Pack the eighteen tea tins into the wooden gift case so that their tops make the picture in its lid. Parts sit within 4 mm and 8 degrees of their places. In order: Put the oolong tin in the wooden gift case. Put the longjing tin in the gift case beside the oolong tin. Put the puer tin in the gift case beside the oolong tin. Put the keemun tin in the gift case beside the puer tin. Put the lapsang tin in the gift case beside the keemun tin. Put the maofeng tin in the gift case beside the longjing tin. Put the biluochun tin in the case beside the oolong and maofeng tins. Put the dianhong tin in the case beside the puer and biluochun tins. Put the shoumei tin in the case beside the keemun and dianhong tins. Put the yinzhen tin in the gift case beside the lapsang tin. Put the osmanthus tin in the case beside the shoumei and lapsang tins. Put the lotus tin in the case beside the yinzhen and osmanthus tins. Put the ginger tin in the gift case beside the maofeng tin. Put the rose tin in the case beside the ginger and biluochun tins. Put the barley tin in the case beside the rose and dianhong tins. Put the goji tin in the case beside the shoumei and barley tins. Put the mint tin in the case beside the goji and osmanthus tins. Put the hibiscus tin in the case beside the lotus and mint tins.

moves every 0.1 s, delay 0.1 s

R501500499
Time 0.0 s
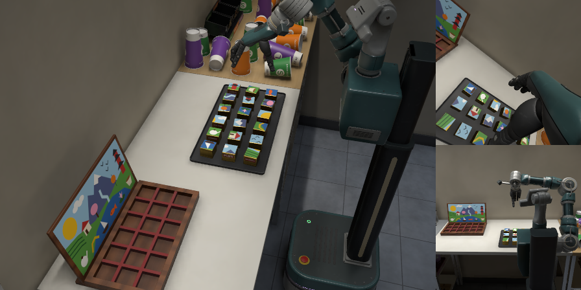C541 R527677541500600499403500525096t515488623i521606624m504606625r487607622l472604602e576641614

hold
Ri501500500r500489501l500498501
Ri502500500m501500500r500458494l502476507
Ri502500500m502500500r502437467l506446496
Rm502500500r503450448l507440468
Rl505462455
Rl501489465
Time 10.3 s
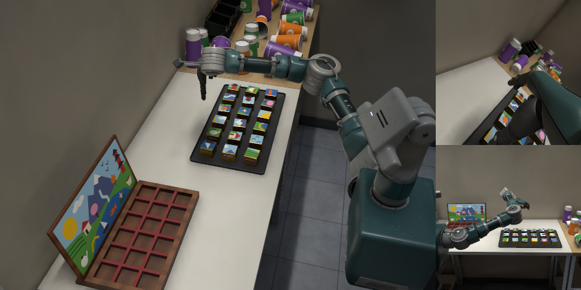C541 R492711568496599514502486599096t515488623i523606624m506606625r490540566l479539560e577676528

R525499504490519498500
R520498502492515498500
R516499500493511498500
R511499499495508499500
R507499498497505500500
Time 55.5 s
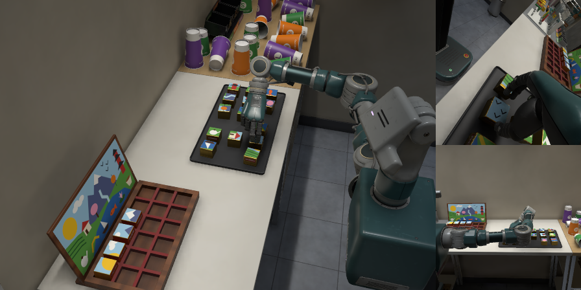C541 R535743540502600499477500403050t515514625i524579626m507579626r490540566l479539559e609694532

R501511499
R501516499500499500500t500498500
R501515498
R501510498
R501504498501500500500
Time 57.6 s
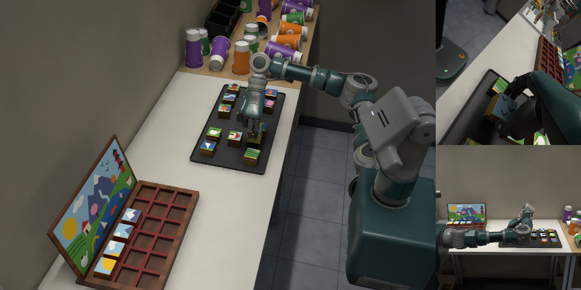C541 R532736538502600499472499404041t515518624i524574626m507575625r490540562l479540556e609694532

R451481460499525502500m499494498r500500497l500500498
R443492455499528503500
R440498451499530503500r500501497l500501498
R439499451500531504500
R440499450500531504500e467505499
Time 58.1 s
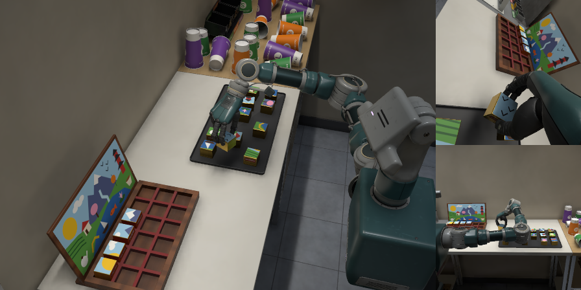C541 R506730518499600499433498426041t515518624i524574626m506574625r491540558l479540553e601696533

R440499450500531504500r499501499l500501499e459503497
R439500449500530503500e451502494
R439502449501530503500e440504488
R439504449502531502500r500502499e435505482
R440506450502531502500e430504474
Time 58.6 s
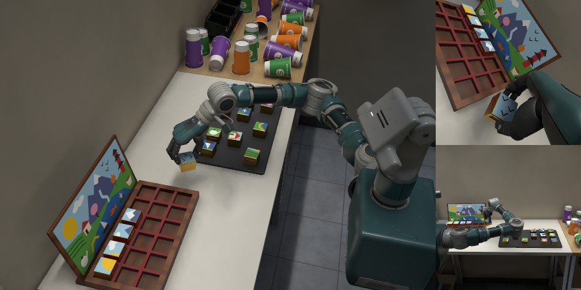C541 R475731494495600503405496471041t515518624i524574626m506574625r490542557l478542551e578698530

R442508452502530502500
R447509456502527502500
R456508463502523501500
R466508471502518501500
R477506481502513501500
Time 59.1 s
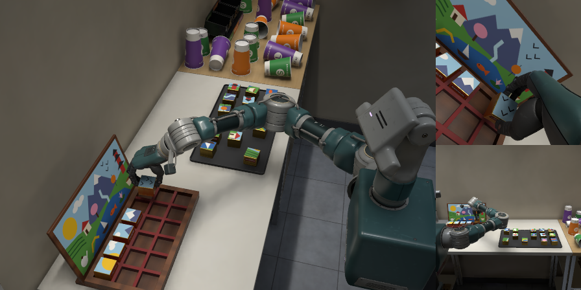C541 R448734473495600509401494516041t515518624i524574626m506574625r490543556l478542551e545699514

R486505488502508500500
R494502494501504500500
hold
hold
hold
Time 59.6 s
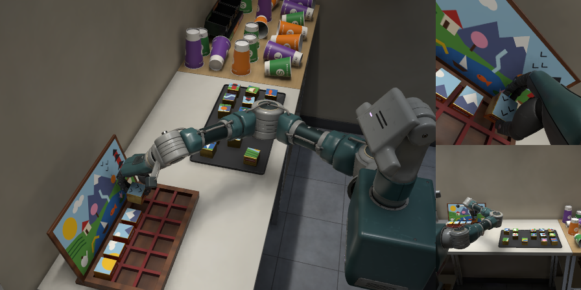C541 R443736469496599511404493526041t515518624i524574626m506574625r490543556l478542551e537700506

hold
hold
hold
R501500500
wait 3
R500508499499500500500
R500516499498500499500
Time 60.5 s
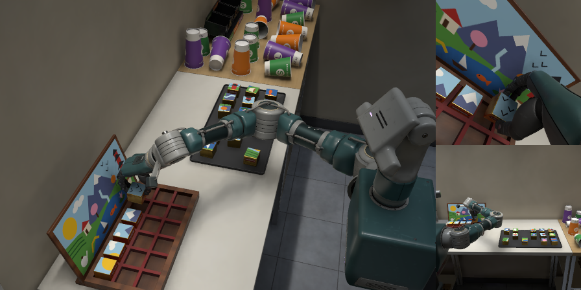C541 R443736470496599511404493526041t515518624i524574626m506574625r490543556l478542551e537700506

R501520499e501507500
R501516498
R503511496
R503507495
R503504496499499501500
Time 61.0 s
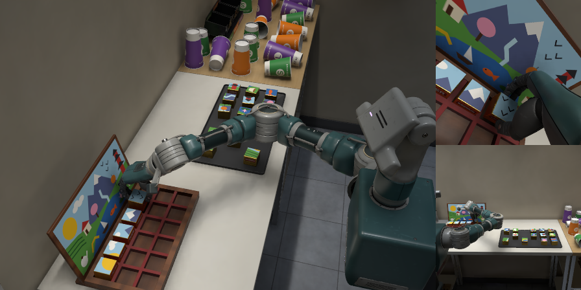C541 R443744469497600509404494526041t515518624i524574626m506574625r490543556l478542551e537703506

R501503499
R501504502497500501500
R501504502495500501500t500512498i499493499m500495499
R501504502496500501500
R501501500498500501500
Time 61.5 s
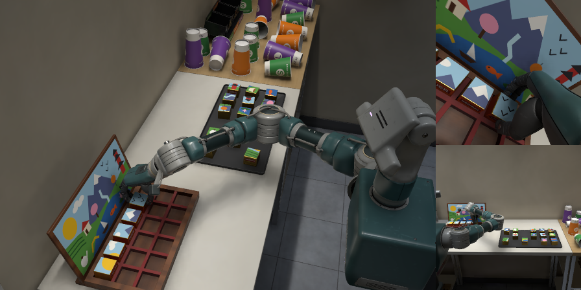C541 R443746469495600505403494525041t515518624i524574626m506574625r490543556l478542551e539705507

hold
hold
hold
R501501500499500500500t500506499i500497499m500497499
R501502501498500501500t501500500i500499500m500499500
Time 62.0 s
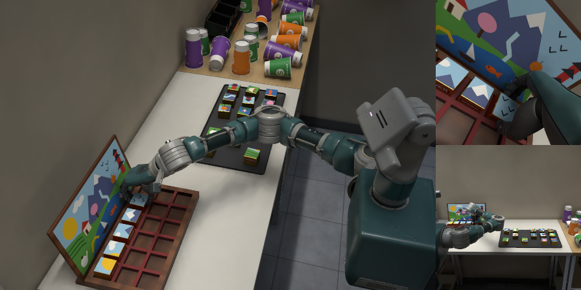C541 R443747469494600503403494525041t515518624i524574626m506574625r490543556l478542551e540706508

R502502500498500501500t500499500i500501500m500501500
R503499499t500499500i500502500m500502500
R503491498t500499500i500503500m500503500
R504483500t500498500i500503500m500503500
R510474504
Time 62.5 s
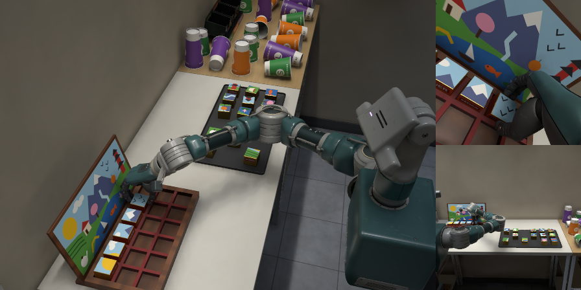C541 R444746470493600500404494526047t515515624i524577626m506577625r490543556l478542551e541706509

R520473511500500499500i500502500m500502500r500498502l500499501
R534479520500501499500m500501500r500499504l501497503e527489524
R546489529500502498500r500497504l500498505e540492531
R557496535500502498500r500499506l500500504
R561499537499502498500r500500504l500500503
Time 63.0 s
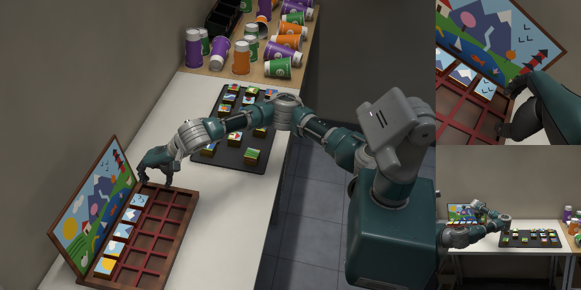C541 R459737479495600501404495527050t515514624i524579626m506579625r490540560l478539555e551701518

R564500538500502498500r500500504
R564500539500502498500l500500502
R564500539500502498500r500500502
R564502539500502497500l501500502
R564504539500502497500l501500501
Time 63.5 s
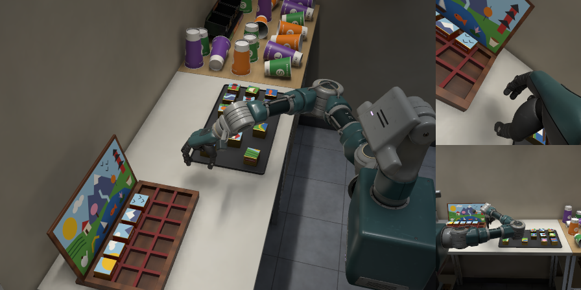C541 R491737499497600500405498531050t515514624i524579626m506579625r490540565l478540558e584699531

R563506539500502498500
R560508537500502498500
R555509534500502498500
R546509528500502498500e554484485
R537508522e542490485
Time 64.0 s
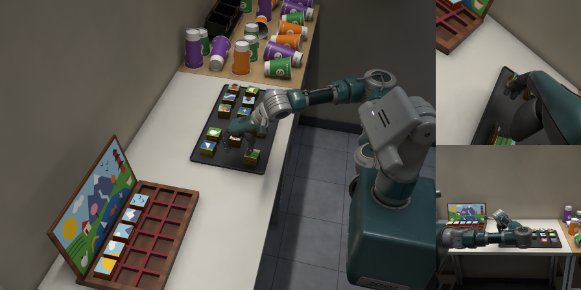C541 R521740517501600500406501534050t515514624i524579626m506579625r490541566l479539559e621690530

R525507515
R516505509500500499500
R507503504
hold
R500499499
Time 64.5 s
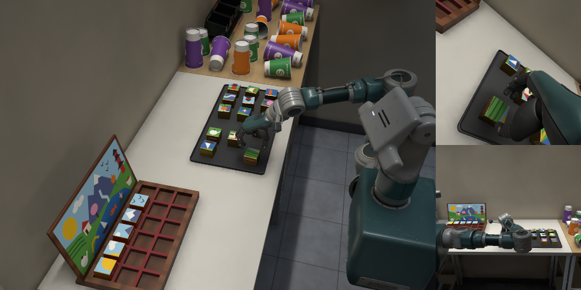C541 R530743523502600499406502535050t515514624i524579626m506579625r490541566l479539559e634686525

hold
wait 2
R500507499t500498500i500502500m500502500
R500515499
R501517499i500502500m500502500
R501513498
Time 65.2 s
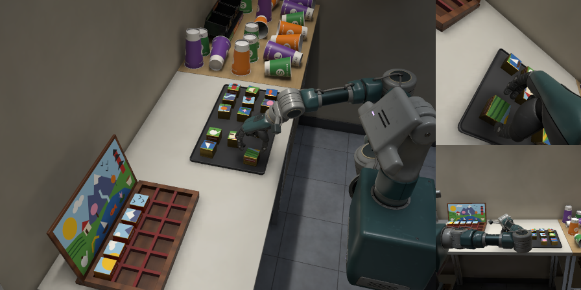C541 R530746523502600499406502535053t515513624i524581626m506581625r490541566l479539559e634686525

R501507498
hold
hold
hold
R500500500500501500500t500505500i500495500m500495500
R500502500
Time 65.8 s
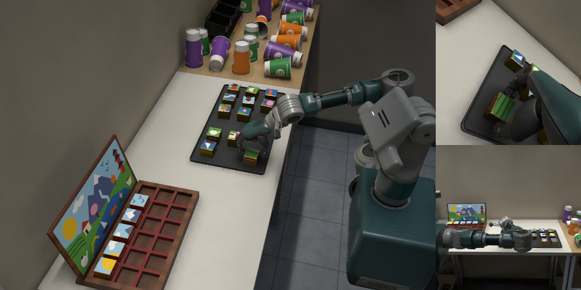C541 R530749523502600499406502535052t515513625i524581626m506581625r490541566l479539559e634686525

Rt500505500i500495500m500495500
Rt500504500i500495500m500495500
Rt500504500i500495500m500495500
R500498498t500501500i500499500m500499500
R500490498t500506499i499498499m500499499
